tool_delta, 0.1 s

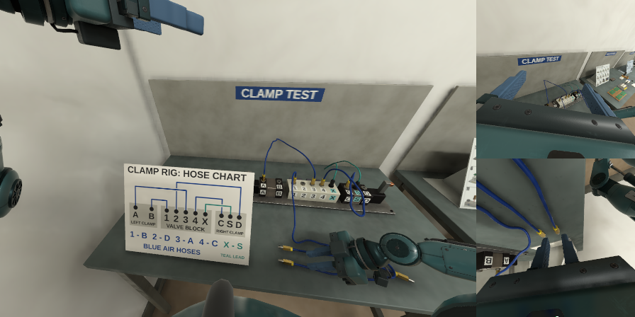R 217 516 204, -67 72 18, -26 0 -97, 24. L -103 -24 317, 66 18 73, 74 3 -67, 110. Base. Camera 577, 0 58 81, 100 0 0

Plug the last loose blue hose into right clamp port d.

R500500501500500501500 L500500500500500500500 B500500500
